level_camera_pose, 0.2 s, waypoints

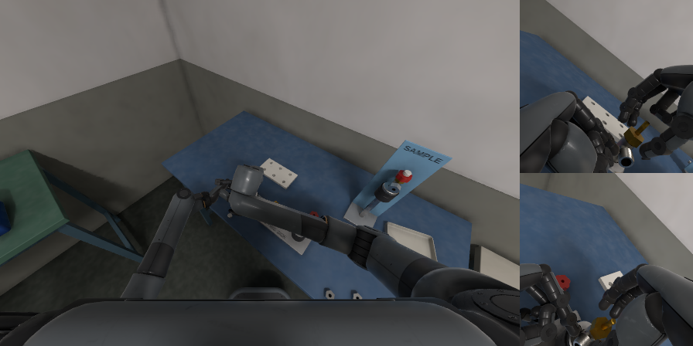R -34 573 383, 0 100 0, 17 0 99, 38, tips 16 19 124, 26 74 125, 6 74 124, -13 40 66. L -68 611 376, 96 25 -13, -13 0 -99, 0, tips 23 -44 81, 24 -47 124, 6 -44 75, -13 -40 67. Base. Head 0 52. Camera 696, 0 79 62, 100 0 0
R492643346500600500517500599038t500500500i500500500m500500500r500500500 L483653344596525487487500401000t500500500i500500500m500500500r500500500 B500500500 E500500

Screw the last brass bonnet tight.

R492643346500600500514500599038m500499500r500500501 Lt500500499i500501500
